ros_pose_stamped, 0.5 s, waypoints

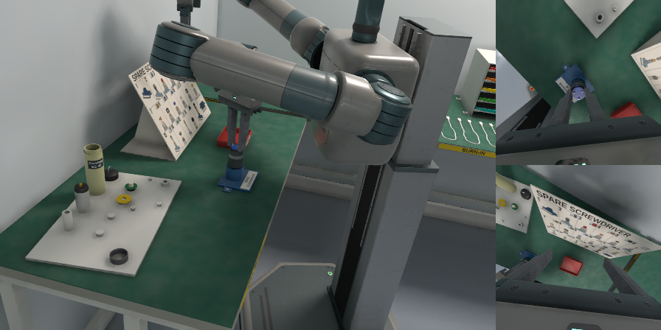R 507 -362 326, 0 0 -100, 0 -100 0, 128. L 341 -80 121, 0 0 -100, 67 -74 0, 32. Camera 440 1066 701, -10 -87 -49, -99 7 8
right_pose: {position: {x: 0.5073, y: -0.3621, z: 0.3263}, orientation: {x: -1.000, y: 0.000, z: 0.001, w: 0.000}}
right_gripper: {position: 0.1280}
left_pose: {position: {x: 0.3407, y: -0.0803, z: 0.1205}, orientation: {x: 0.933, y: 0.361, z: -0.001, w: 0.001}}
left_gripper: {position: 0.0319}

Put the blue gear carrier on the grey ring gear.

right_pose: {position: {x: 0.5073, y: -0.3616, z: 0.3264}, orientation: {x: -1.000, y: 0.001, z: 0.000, w: -0.001}}
left_pose: {position: {x: 0.3405, y: -0.0803, z: 0.1177}, orientation: {x: 0.930, y: 0.367, z: 0.000, w: 0.001}}
left_gripper: {position: 0.0280}
